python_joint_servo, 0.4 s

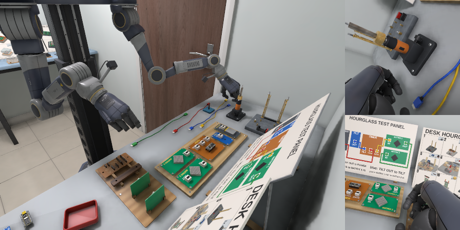R joints 23 8 -35 116 10 -69 33, 492 -78 146, 21 46 -86, 98 -17 14, 15, tips 17 25 106, 17 67 107, 6 43 74, -10 40 66, -21 39 59. L joints 21 36 31 67 6 -64 -69, 546 525 35, 6 34 -94, -99 15 0, 13, tips 17 -26 106, 18 -65 107, 6 -43 73, -10 -40 66, -21 -39 59. Torso joints 604. Base. Camera 913 -362 491, -57 63 -53, 74 68 1
right.servo_j([0.409, 0.146, -0.615, 2.017, 0.174, -1.209, 0.575])
right.gripper.move(0.015)
right.move_thumb(0.017, 0.025, 0.106)
right.move_index(0.017, 0.067, 0.107)
right.move_middle(0.006, 0.043, 0.074)
right.move_ring(-0.010, 0.040, 0.066)
right.move_little(-0.021, 0.039, 0.059)
left.servo_j([0.359, 0.626, 0.542, 1.176, 0.109, -1.118, -1.199])
left.gripper.move(0.013)
left.move_thumb(0.017, -0.026, 0.106)
left.move_index(0.018, -0.065, 0.107)
left.move_middle(0.006, -0.043, 0.073)
left.move_ring(-0.010, -0.040, 0.066)
left.move_little(-0.021, -0.039, 0.059)
torso.move(0.604)
base.move(0.000, 0.000, 0.000)

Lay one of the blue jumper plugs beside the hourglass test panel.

right.servo_j([0.284, 0.431, -0.767, 1.718, 0.427, -1.241, 0.488])
right.move_thumb(0.018, 0.026, 0.106)
right.move_index(0.017, 0.068, 0.107)
right.move_little(-0.021, 0.039, 0.060)
left.servo_j([0.359, 0.626, 0.543, 1.177, 0.110, -1.119, -1.199])
left.move_thumb(0.017, -0.027, 0.107)
left.move_index(0.017, -0.067, 0.108)
left.move_middle(0.006, -0.043, 0.075)
left.move_ring(-0.010, -0.040, 0.065)
left.move_little(-0.021, -0.039, 0.060)
